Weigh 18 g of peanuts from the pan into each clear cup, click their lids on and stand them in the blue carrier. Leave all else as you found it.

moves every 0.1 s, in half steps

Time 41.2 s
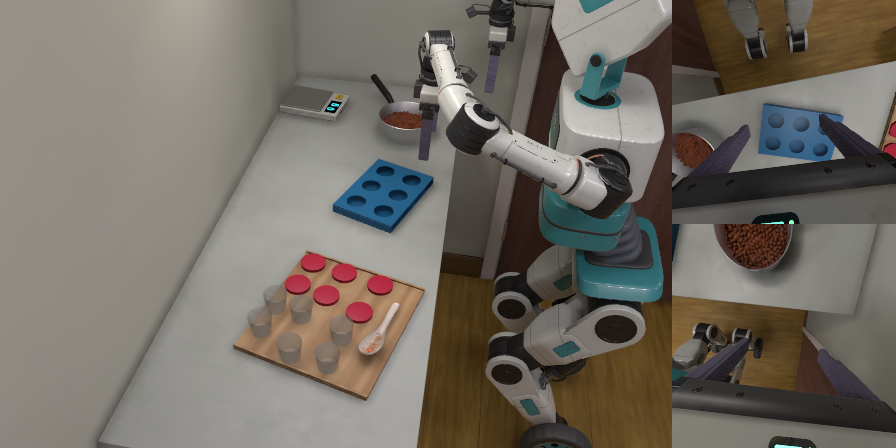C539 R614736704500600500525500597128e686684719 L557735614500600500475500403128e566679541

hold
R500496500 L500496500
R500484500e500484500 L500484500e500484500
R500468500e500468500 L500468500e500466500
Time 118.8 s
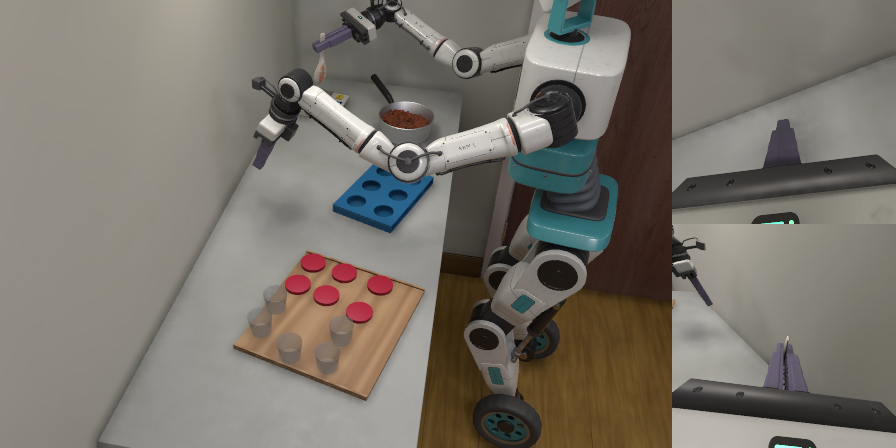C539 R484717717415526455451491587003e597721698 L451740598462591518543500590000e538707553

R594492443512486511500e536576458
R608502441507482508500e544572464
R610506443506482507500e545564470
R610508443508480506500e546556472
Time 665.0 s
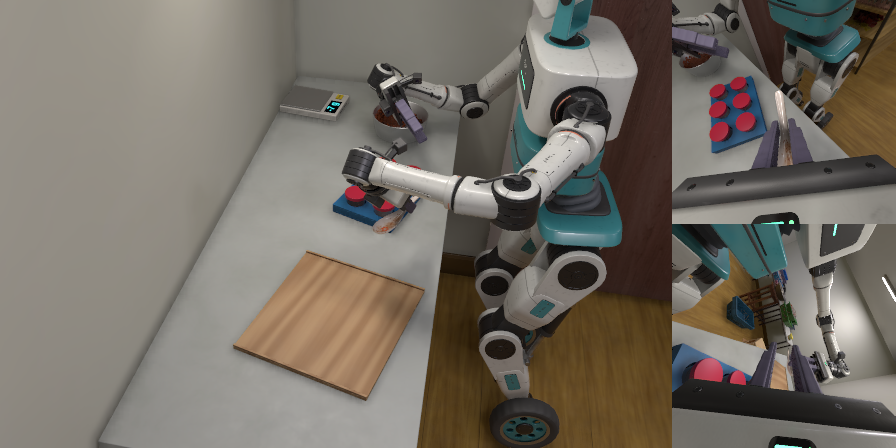C539 R553729615533512406463410476027e600746692 L540740557544574551572505431018e579686489

L474514395485486506500
L474514395485486506500
L475514393486486508500
L475514393486486508500e519492486
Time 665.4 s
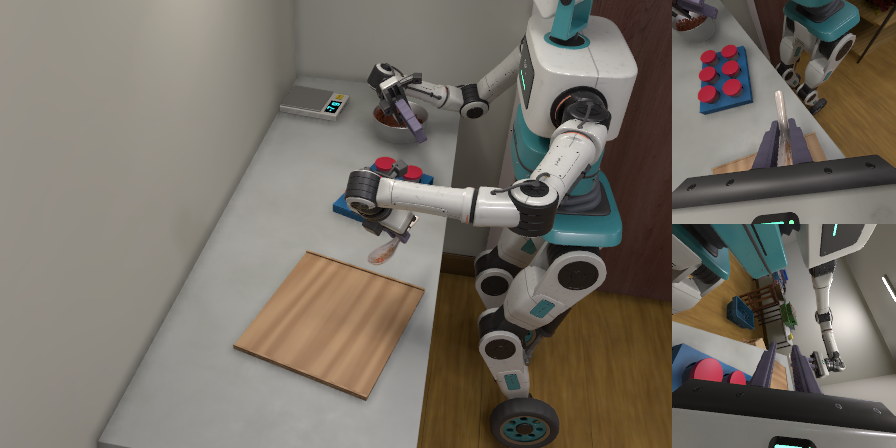C539 R553729615533512406463410476027e600746692 L534743534535581547579502439018e585685485

L473514393485486506500e514490490
L474514395485486506500
L474516395485486506500
L476530403488486508500
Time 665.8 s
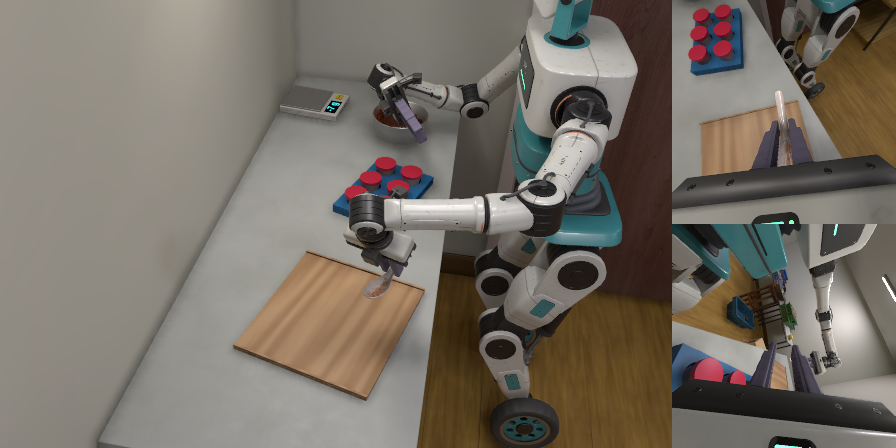C539 R553729615533512406463410476027e600746692 L528746507525588541586500449018e586684483

L480550418489488505500
L487572450493494504500
L494586481494498502500
L499578496
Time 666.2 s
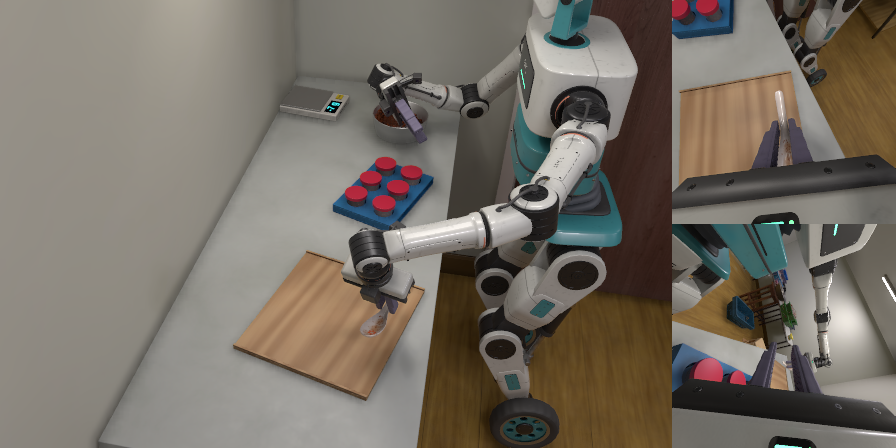C539 R553729615533512406463410476027e600746692 L525761495520590538589500454018e585688485

L498560501
L498542501
L500528500
L500514500
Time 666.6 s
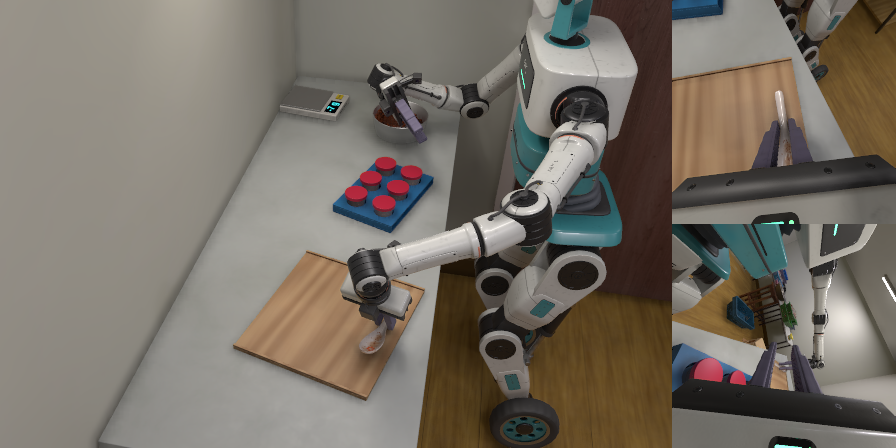C539 R553729615533512406463410476027e600746692 L525771495520591537589500454018e583692486

hold
hold
L500500500500500500518
hold
hold
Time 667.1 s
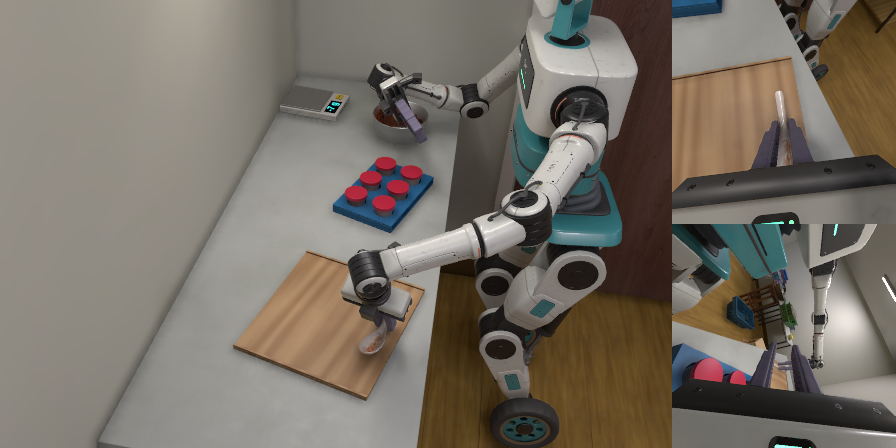C539 R553729615533512406463410476027e600746692 L525771495520591537589499454018e583692486

hold
hold
hold
L501496502
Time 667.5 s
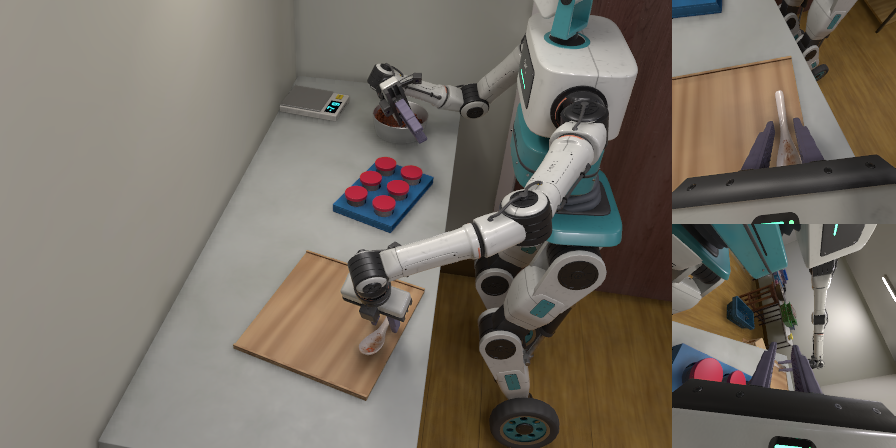C539 R553729615533512406463410476027e600746692 L525771495520591537589500454036e583692486

L500484500
L498464501
L500444500
L502426501500500500503
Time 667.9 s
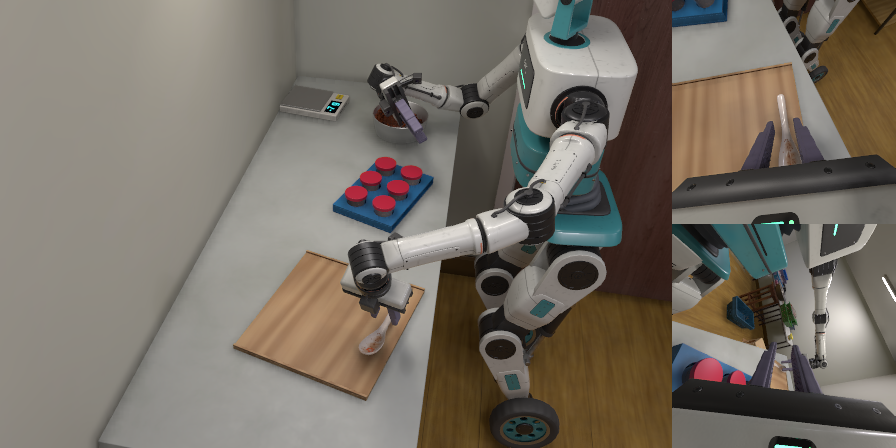C539 R553729615533512406463410476027e600746692 L525764495520591537589500454036e585689485

L507412504e517468487
L512412507500500500534e521470486
L519424509e523478487
L520442511502500499525e520482490
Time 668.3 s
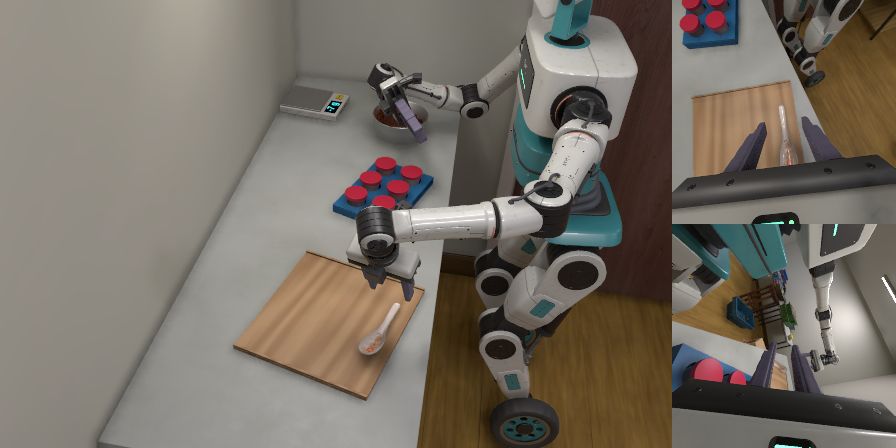C539 R553729615533512406463410476027e600746692 L528745496519591537589500454070e589683482

L515462510e514490492
L510482505
L502494501
hold
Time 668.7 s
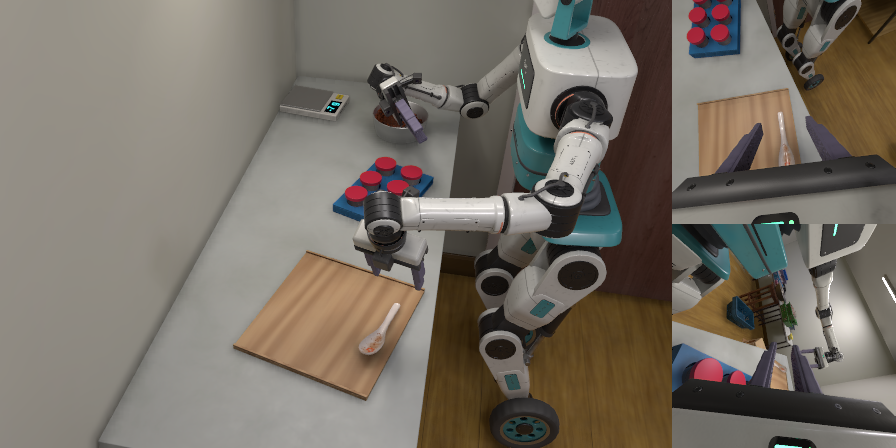C539 R553729615533512406463410476027e600746692 L530740498519591537589500454080e592682481

hold
hold
R504496507500500500504
R512492513500500500517
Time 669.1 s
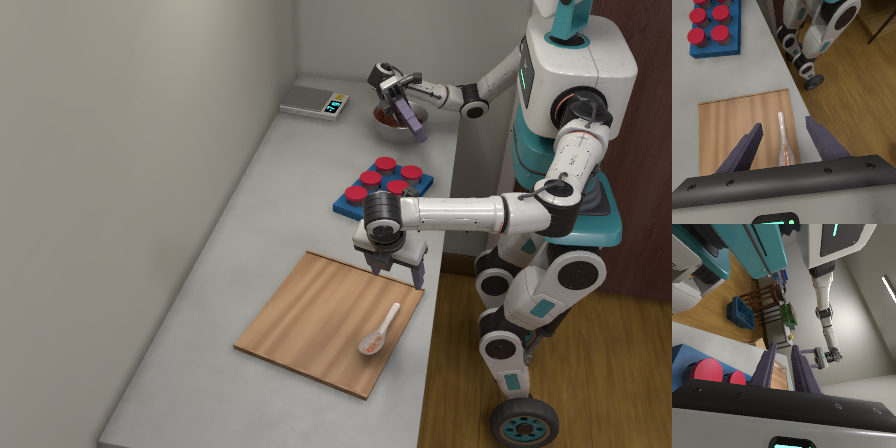C539 R553728616533512406463410476027e601746692 L530740498519591538589500454080e592682481

R526484526
R536474537500500500535e525500536
R546468549e531496547
R551464554500498500513
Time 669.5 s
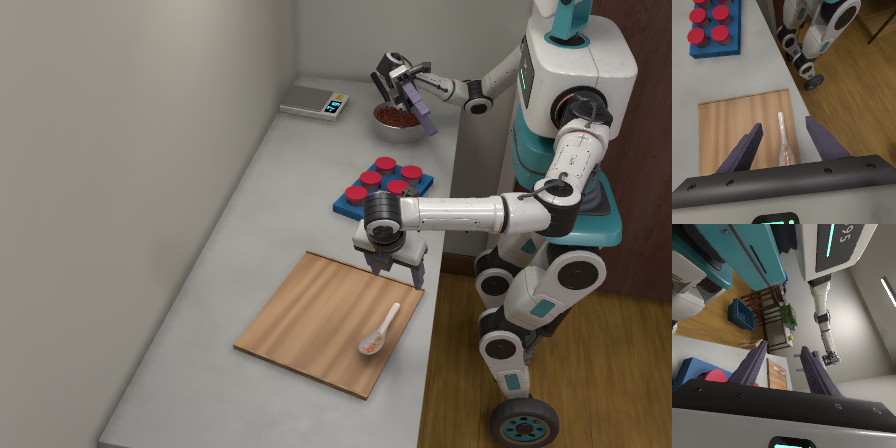C539 R561723624532512406463411476062e606746699 L530740498519591538589500454080e592682481

R550466550
R541472542498498499504e530494539
R527480530e522492533
R516488518
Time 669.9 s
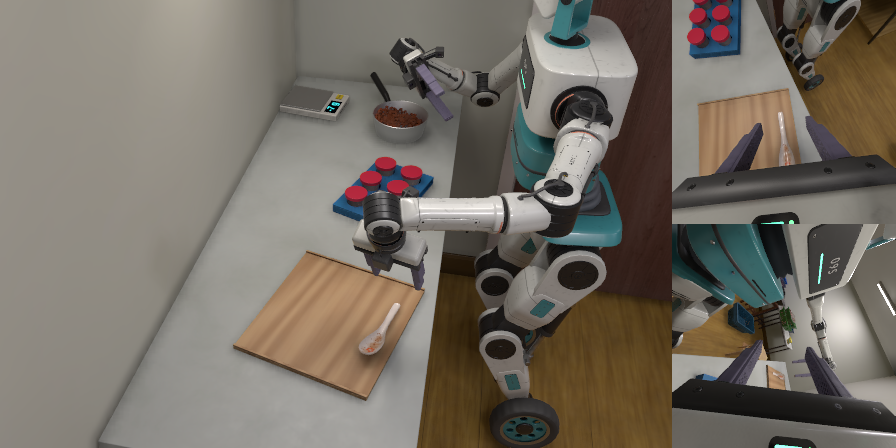C539 R569718632533512406462411476080e613745708 L530740498519591538589500454080e592682481

R509494508
hold
hold
hold
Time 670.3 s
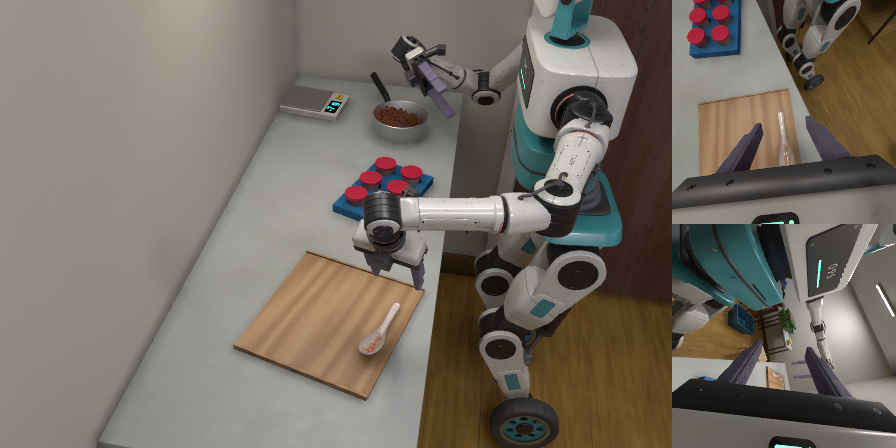C539 R571716634533511406462410476080e613745709 L530740498519591538589500454080e592682481

hold
hold
hold
hold
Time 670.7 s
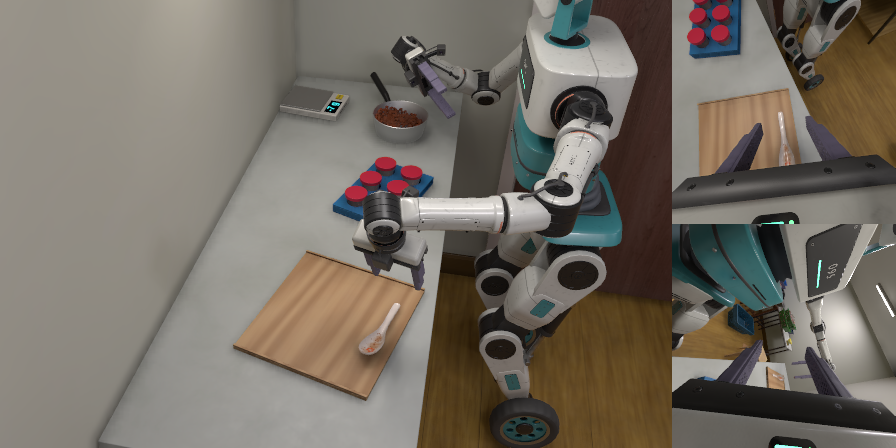C539 R571716634533511406462410476080e613745709 L530740498519591538589500454080e592682481

hold
hold
hold
hold
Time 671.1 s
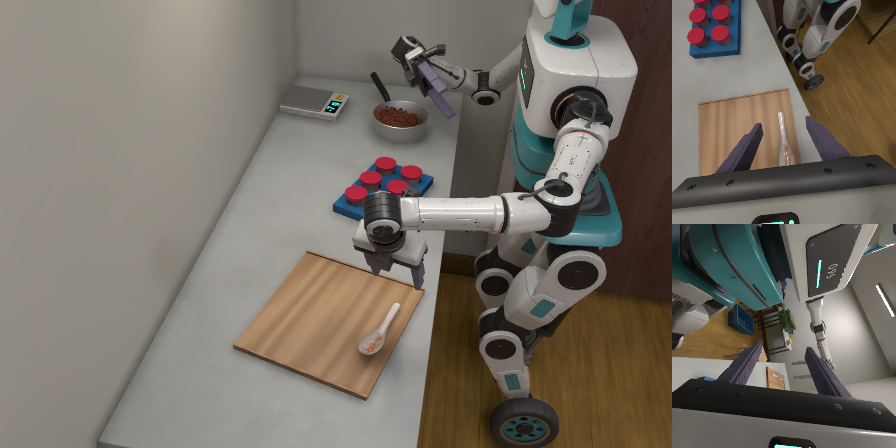C539 R571716634533511406462410476080e613745709 L530740498519591538589500454080e592682481

done
